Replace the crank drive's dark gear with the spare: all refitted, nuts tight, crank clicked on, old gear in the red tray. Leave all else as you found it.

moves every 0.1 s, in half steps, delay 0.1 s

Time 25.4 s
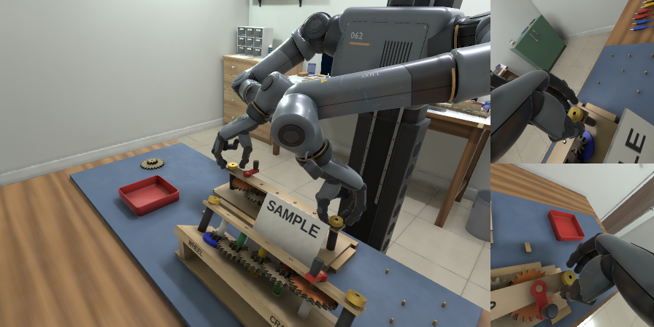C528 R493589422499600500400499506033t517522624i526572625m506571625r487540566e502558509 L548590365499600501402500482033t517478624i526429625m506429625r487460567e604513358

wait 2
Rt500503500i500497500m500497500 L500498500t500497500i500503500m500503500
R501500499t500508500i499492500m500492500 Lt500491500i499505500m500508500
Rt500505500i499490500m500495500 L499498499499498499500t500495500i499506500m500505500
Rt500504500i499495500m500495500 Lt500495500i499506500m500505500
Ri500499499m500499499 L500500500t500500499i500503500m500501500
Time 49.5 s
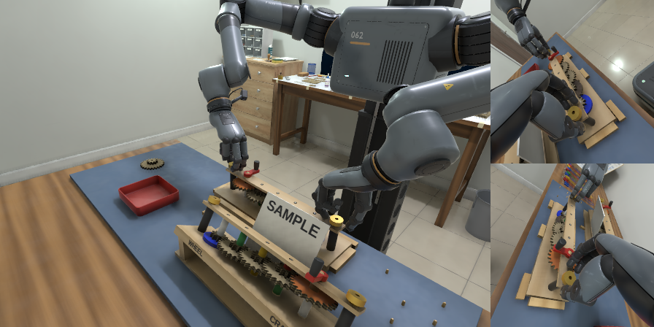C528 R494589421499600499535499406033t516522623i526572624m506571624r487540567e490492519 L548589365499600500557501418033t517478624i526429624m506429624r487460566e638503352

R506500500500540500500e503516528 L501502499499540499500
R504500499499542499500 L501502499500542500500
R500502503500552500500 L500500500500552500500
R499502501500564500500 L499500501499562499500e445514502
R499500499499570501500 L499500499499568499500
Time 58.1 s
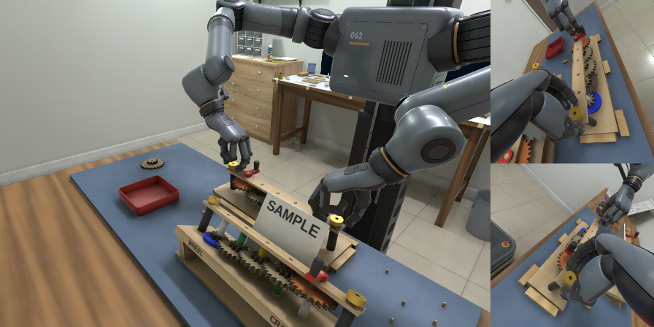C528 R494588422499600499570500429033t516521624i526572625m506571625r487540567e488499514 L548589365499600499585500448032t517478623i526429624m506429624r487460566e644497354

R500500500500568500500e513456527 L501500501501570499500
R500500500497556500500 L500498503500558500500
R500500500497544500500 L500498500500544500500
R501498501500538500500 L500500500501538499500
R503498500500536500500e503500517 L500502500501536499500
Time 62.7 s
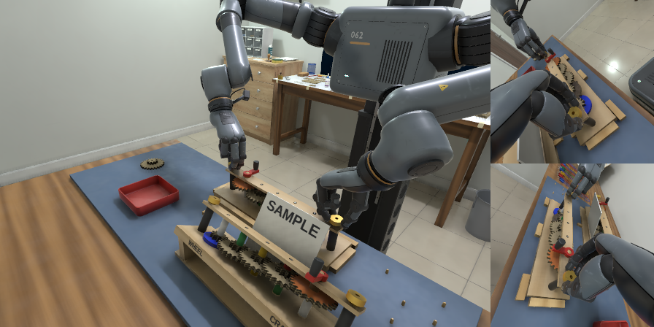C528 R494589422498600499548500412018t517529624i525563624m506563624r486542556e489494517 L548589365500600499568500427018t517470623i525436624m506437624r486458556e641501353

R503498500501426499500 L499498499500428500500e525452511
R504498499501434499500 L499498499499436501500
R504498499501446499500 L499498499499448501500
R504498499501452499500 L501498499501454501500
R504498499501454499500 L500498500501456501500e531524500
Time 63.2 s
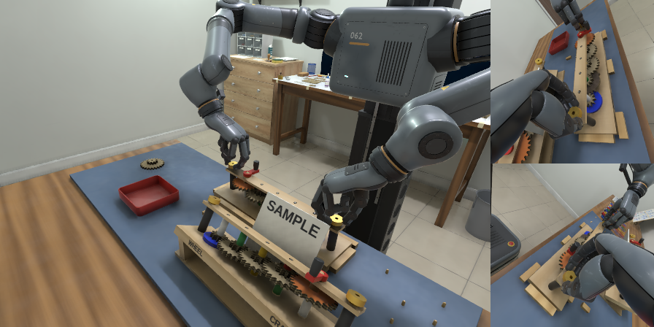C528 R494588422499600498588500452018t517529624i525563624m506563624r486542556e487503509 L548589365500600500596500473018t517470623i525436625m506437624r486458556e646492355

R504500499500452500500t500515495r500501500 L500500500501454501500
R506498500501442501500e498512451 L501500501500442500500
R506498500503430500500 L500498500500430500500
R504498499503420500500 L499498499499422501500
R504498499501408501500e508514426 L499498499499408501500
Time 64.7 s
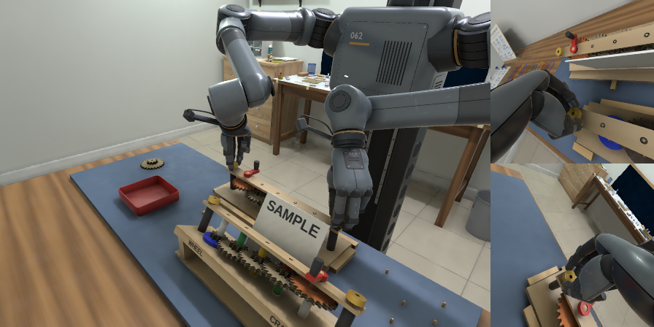C528 R494589422501600499522501597018t517529623i525564624m506563624r486543556e491508478 L547589365499600501499499600018t516471623i525437624m506437624r486458556e628519353

Rt500503500i500499500m500499500 L500500497t500497500i500501500m500501500
Rt500499500i500501500m500501500 Lt500501500i500499500m500499500
R504500501501508501500t500499500i500501500m500501500 L500500500500508500500t500501500i500498500
R503500500501546501500t500498500i500502500m500502500 L500500500500546500500t501501500i500497500m500498500
R501498501500586500500t500498500i500502500m500503500e492504523 L501500499500586500500t501502500i500497500m500497500e572460496
R500496503500606500500t500495500i501506500m500506500r500499502 L504498501500606500500t500505499i501494500m500494499r500501502
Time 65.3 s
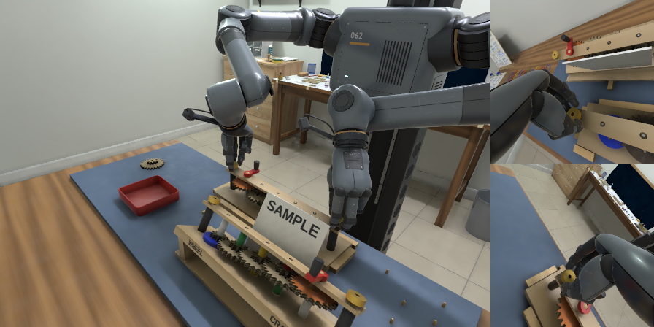C528 R494589421501600499544501590023t517526624i525566625m506565624r486543556e490509480 L547589365499600501523499597023t517474624i525434624m506434625r486458556e635515352

R500498503500608500500t500496500m500506500r500498506e485498550 L506496503500610500500t500505499m500495500r500501505
R500500503500610500500r500497506 L504498501500610500500r500502506
R499498501500608500500r500498506e485490575 L501498501500608500500t500501500r500502506e558456513
R499498501499596499500r500499505 L501500501501598501500m500499500r500501505
R499498501499584499500e494484568 L503500500501584501500r500500504
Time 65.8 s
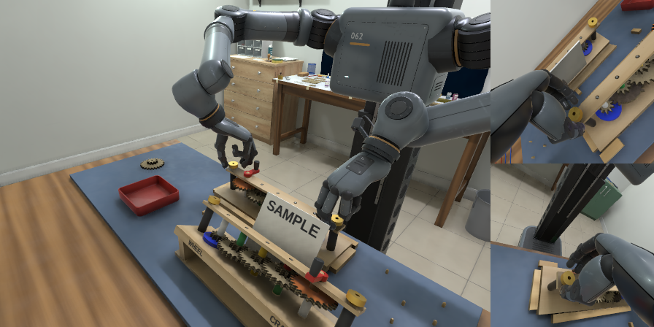C528 R494588421499600499599501511033t517522624i526572625m506571624r487540563e487507497 L548589366501600500594499534034t517479623i526429624m506429625r487460563e652504354

R500500503499574499500 L501500499501574501500t500499500
R500500500499560499500 L500498497501560501500e470444501
R500502503499548499500r500500501 L500496497501546501500
R500502503500542500500 L500498497500542500500
R500500500500540500500 L500500497499540499500e473484499
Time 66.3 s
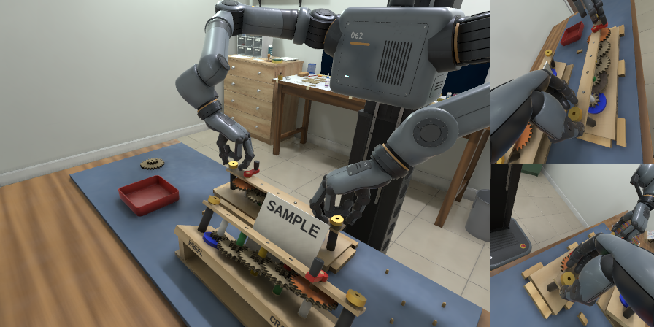C528 R494588422499600499589500454033t517522624i526572625m506571624r487540566e487503510 L548589365499600500597501476033t517478623i526429624m506428624r487460566e645492355

R500498500499542499500 L500500500499542499500
R500500500500552500500e507472530 L504502501501554499500
R500500500500564500500 L501500501501566499500
R500498500499568501500 L500498503500568500500
R500500500499556501500 L500498503500558500500
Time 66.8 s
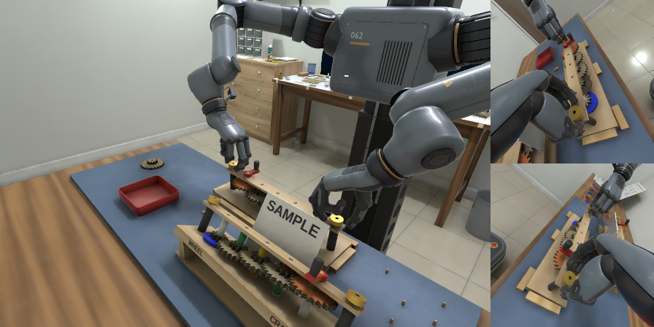C528 R494588421499600499556500417033t517522624i526572625m506571624r487540567e489496518 L548589365499600499574500433033t517478623i526429624m506428624r487460566e640499353

R500498500499544501500e508462503 L500498500501546499500e467518496
R500500500500538500500 L500500500501540499500
R503500500499538499500 L499500499500538500500
R504502501499538499500 L501502499500536500500
R504500501500540500500e500550542 L501500501500540500500
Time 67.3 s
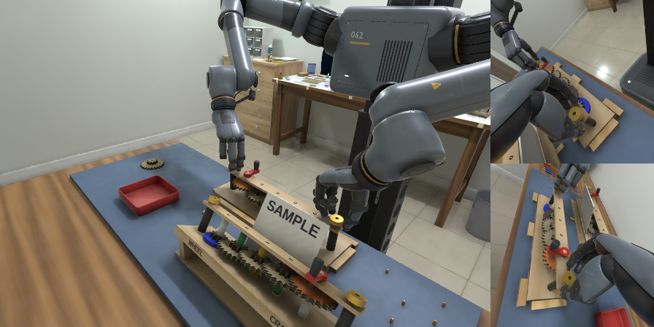C528 R494588421499600499518500402033t517522624i526572625m506571624r487540567e490492521 L548589365499600500540500408033t517478623i526429624m506428624r487460566e633504352

R499500501500554500500 L499500501499554499500e453514501
R496500501500566500500 L499500499499564499500
R497498497497572500500 L499500499499572499500e439512507
R500500497499588501500 L501502499499588499500
R500500497499602501500 L499500499500600500500e424510517
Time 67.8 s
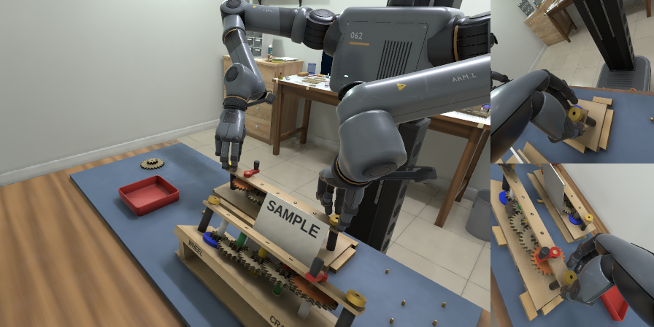C528 R494588422499600500461500408033t517522624i526572625m506571624r487540567e490506526 L548589365499600500483499401033t517478623i526429624m506428624r487460566e618508354

R500500497499606501500 L499502499500606500500
R499500499500608500500e484538417 L497502500497608500500e439502521
R500502500500610500500 L499502501497608500500
R501500499501600501500e494524404 L500502500497600500500e466492511
R503502500504564501500 L500502500497566500500
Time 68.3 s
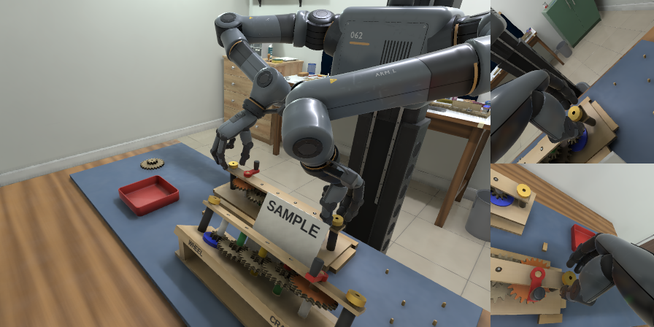C528 R494589421500600498401499484033t517522624i526572625m506571624r487540567e486516506 L548589365499600501408499461033t517478623i526429624m506428624r487460566e604509358

R503500500504530501500 L500500500497530500500
hold
L500500500499502499500
L500500500
R500500500500500500500
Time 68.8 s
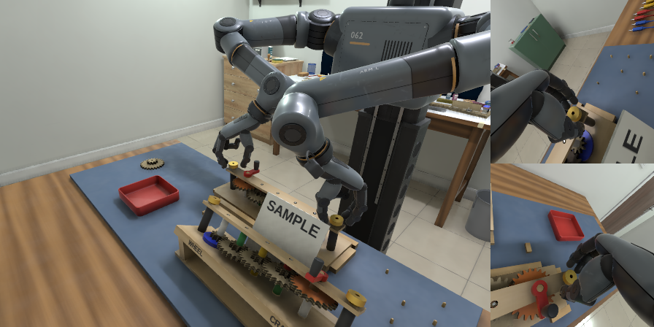C528 R494588421499600500400499505033t517522624i526572625m506571624r487540567e486517501 L548589365499600500402499482033t517478623i526429624m506428624r487460566e603508359

hold
Rt500504500i500496500m500497500 Lt500498500i500503500m500503500
R500500500t500509500i499494500m500492500 Lt500492500i499508500m500509500
R497500500t500507500m500490500 Lt500499500i500500501m500501500
Ri499494500m500495500 Lt500495499i500502499m500502499r500500499
R500500500t500501500i500499500m500500499 L500500500501498501500t501489497i500505498m500504498r500500497
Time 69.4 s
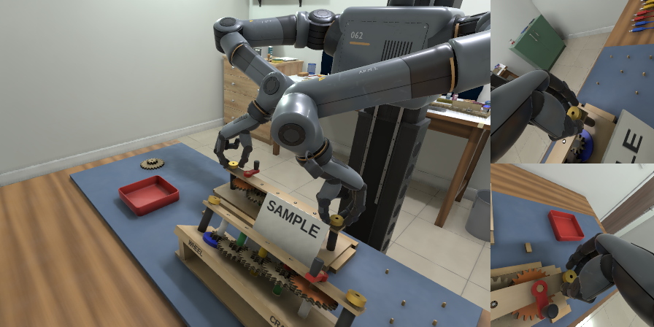C528 R494589421499600500400499505021t517527624i525566625m506564625r487540567e486516501 L548589365499600500402499482025t517474623i525432625m506433624r487460566e603508359

R500500500500498500500t501508498i500497499m500499499r500500499 Lt501484497i499509498m500508498
R500500500500488500500t501514496i500495498m500495498r500500497 L500500500500488500500t501487497r500500497
R500500500500450500500t501511497i500496499m500495499e499480541 L501498501500450500500r500500497
R500500500500410500500t501511497i500496499m500495498r500500497 L501500501500412500500t501487497m500507498
R500498500499392499500t501512497i500496499m500495498r500500497e507458595 L501500501500394500500i499507499r500500497e540504483
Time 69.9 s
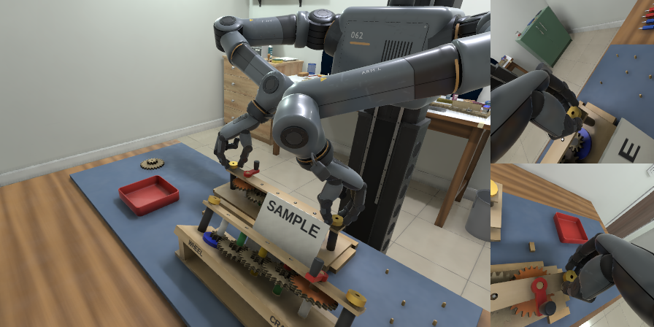C528 R494589421499600500402499480018t517529623i525564624m506564624r487540564e486513510 L548589365499600500410499457018t516470623i525435624m506435624r487460562e606509358

R501498501499390499500t501513496i500494498r500500497 L501498501500390500500t502487496i499507498r500500497
R501498501497388500500t501514496m500494498r500500497 L501498501501390501500
R503498500497392500500t501515496i499493499m500493498r500500497e517458554 L500500500503394500500e574486483
R501498501499404499500 L500498500503406500500r500499499
R503498500499416499500i500493498r500501498 L500498500501418501500
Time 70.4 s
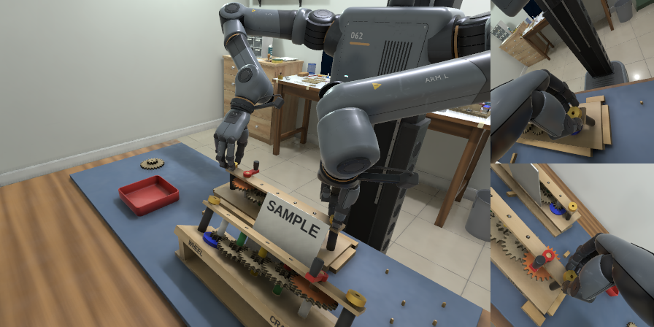C528 R494589421498600500464499407017t517530623i525564625m506564624r487540560e490502526 L548589365500600499488499401018t516470623i525436624m506436624r487460558e623507353

R501498499499428499500e501476496 L499498501501430501500e558480496
R501498499500444500500e500448466 L499498501501446501500r500499499
R501498499500456500500i500494498r500501499 L499498501500458500500
R499498499501464501500e501450456 L500498500500462500500
R499498499501464501500 L500498500499464501500
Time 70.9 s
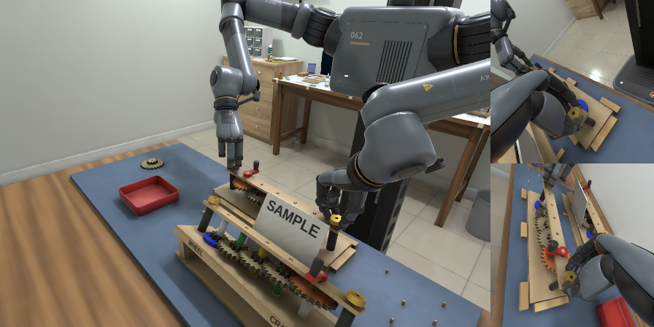C528 R494589421499600499519499402017t517529624i525563624m506563624r487541558e490490518 L548589365500600500542500409018t516471623i525436624m506437624r487458557e634503352

R500500500500462500500t500516495r500501499e494514492 L499498501499464501500t503486496i500506498m500505498r500499499
R503500500500456500500e490544504 L497498500500458500500t503491498i500504499m500503499
R503500500503442500500 L499500499500444500500
R503498500503428500500 L499500499499430501500t502489498
R504498499501430499500 L501500499499432501500t501487497i500505499m500503499e523456511
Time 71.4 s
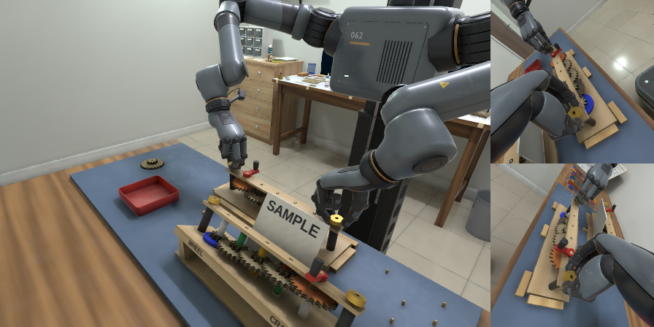C528 R494589422498600499560500420017t517529623i525563624m506563624r486543557e488498515 L548589365500600499577499437018t518471623i525435624m506437624r486457556e643497354

R504498499500442497500 L499498499501444501500t501486496i499507498m500504498
R504498499501452499500 L499498499501454501500t501486496m500505498
R504498499501456499500 L500500500501458501500
R504498499503458500500 L500500503501458501500e533532499
R506498497503452500500 L500500503500454500500e542558497
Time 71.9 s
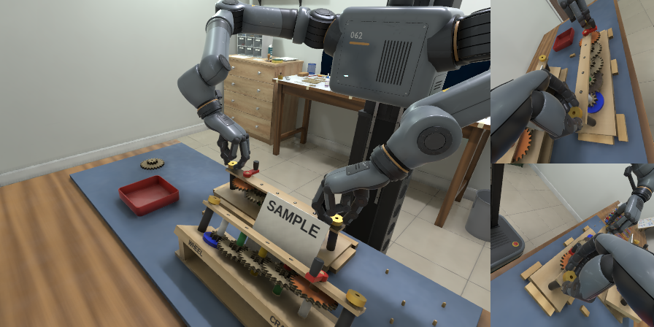C528 R494589422500600498591499457017t517529623i525563624m506563624r486543557e486504507 L548589366500600500598500479018t517471623i525436624m506437624r486457556e647494355

R504498499503438500500 L500500500500440500500
R503498500501426499500 L497500500500426500500
R504498499501416501500e504516428 L499500499499416501500
R504498499501402501500 L499500499499402501500
R503498500501392501500e514502418 L496500499499392501500
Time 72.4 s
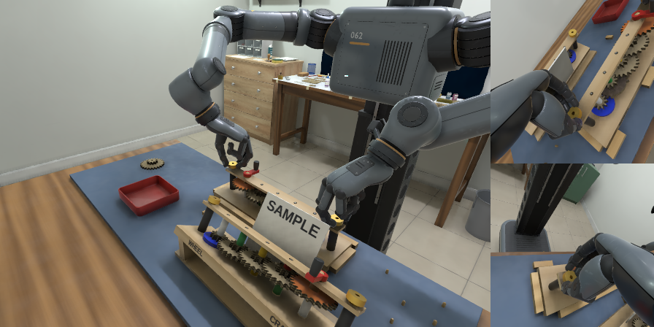C528 R494589422500600498598501521017t517529623i525563624m506562624r486543557e487509491 L548589366500600501590499543018t516470623i525436624m506437624r486457556e650507354

R503500500503390500500 L496500499500388500500
R503500500503388503500e518494439 L499500499500388500500e412544492
R503500500503388503500 L499502499499390499500e404536497
R503498500503410503500 L499498499497410497500e412522503
R503494500504454501500 L499494499499454496500t504485496
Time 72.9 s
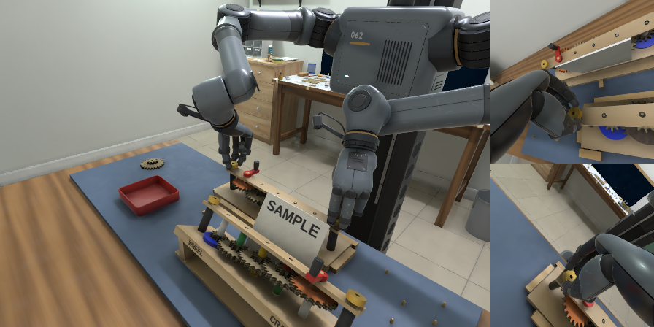C528 R494589421501600498534501594017t517529623i525563624m506563624r486543557e491507478 L547589366498600501512499599018t516470623i525436624m506437624r486457556e629517352

R504492501501486501500 L499492499500486497500
hold
R501496501501500501500t500513496i500496499m500494497
Rt501510497i500497499m500495497 Lt502491497i500505499m500502499
hold
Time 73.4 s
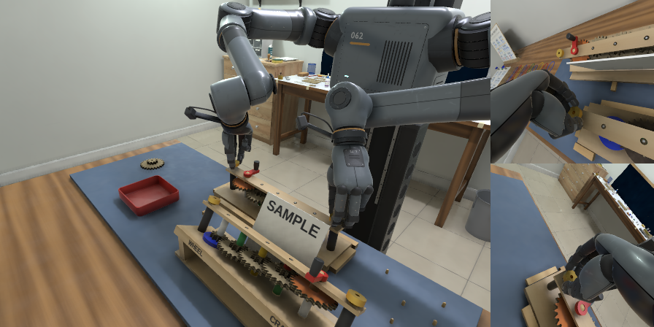C528 R494587422500600499522501597017t516530623i525564624m506564625r486543557e491507478 L547588365499600501499499600018t518470623i525435624m506436624r486457556e627517353

Ri500496499m500494498
R500498500t501510498 Lt501491498m500503499
R500488500 L501490501
R499478504500504500500 L503478500500502500500
R487482521500530500500 L510478490500512500500
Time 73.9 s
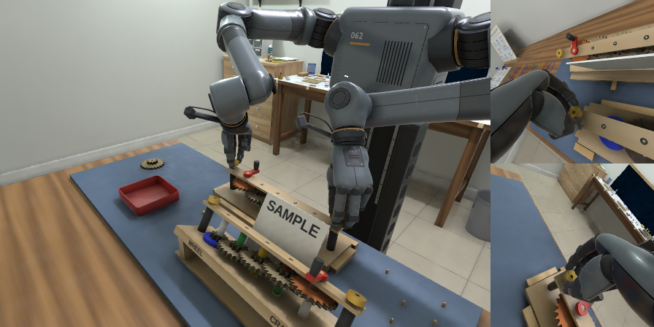C528 R494586422500600499523500597018t516530623i525564624m506564624r486543557e491506478 L547587365499600501500499600018t518470623i525434625m506436624r486457556e628516352

R473494538500560500500 L523486480500524500500
R465520552500580500500t501512497i500495499m500493497e482506561 L530500473500532500500
R462548558500588500500t501513496i500494499m500492497e483514565 L530512470500534500500t500491497i500507498m500504499
R462570555500586500500t501515495i500493498e489522565 L530528470500534500500t500489497
R465580552499582499500t501514496m500491497 L531544469499534501500t501488496i499508497m500505498
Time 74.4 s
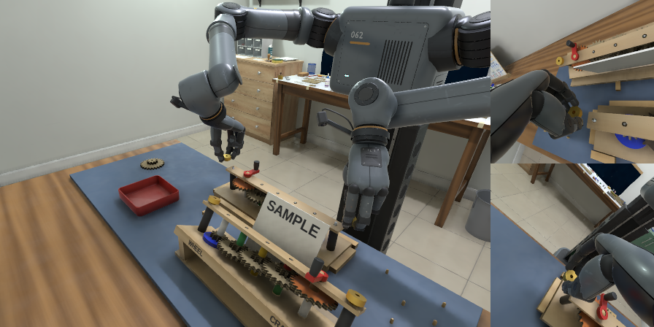C528 R486591433500600499576501565017t516530623i525564625m506564624r486543557e487509494 L553586359500600501525499597018t517470623i525435625m506436624r486457556e644512352

R470576544499566499500 L531562469499534501500t502487496m500506498
R479566533500548500500 L531578472500532500500i499508498
R489546517500528500500 L525580477500526500500e523514506
R496528504e501506501 L517570483501518501500
Rt501512497i500495499m500493497 L507548490501510501500
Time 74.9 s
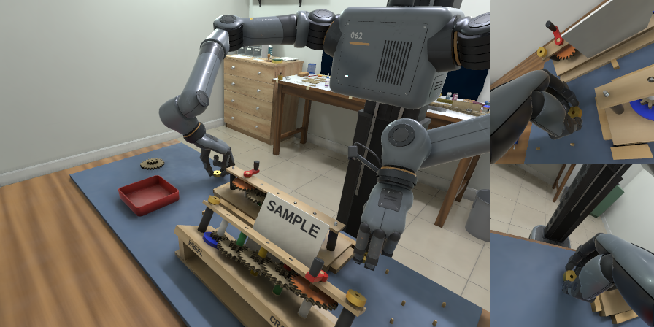C528 R480609442500600499597500523017t516530623i525564624m506564625r486543557e486515501 L561604352500600500551500586018t517469623i525435624m506436624r486457556e652515354

Rt501510497i500496499m500494497 L503528497
L501512501499500501500t501490497i500507498m500504498
Lt501492498i500506499m500503499
Rm500494498
R500500500
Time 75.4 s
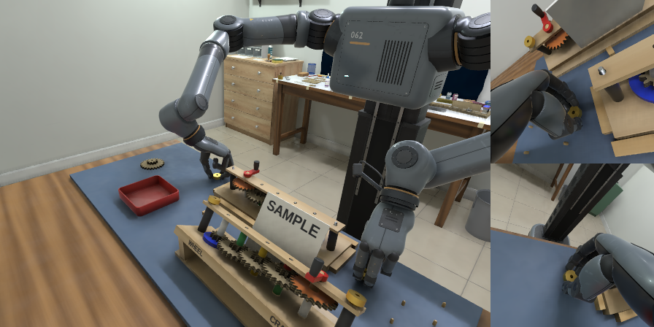C528 R480609442500600499597500523018t516530623i525564624m506564624r486543557e486515500 L561610351499600500553500585018t517470623i525435625m506436624r486457556e652517354

Rt501508498i500497499m500495498 Lt501493498i500505498m500503499
Rt500503499i500499499m500498499 Lt500497499i500502499m500501499
Rt500499500i500501500m500501500 Lt500501500i500499500m500499500
Rt500499500i500501500 Lt500501500i500498500
Rt500498500i500502500m500502500 L500498500t500502500i500498500m500498500
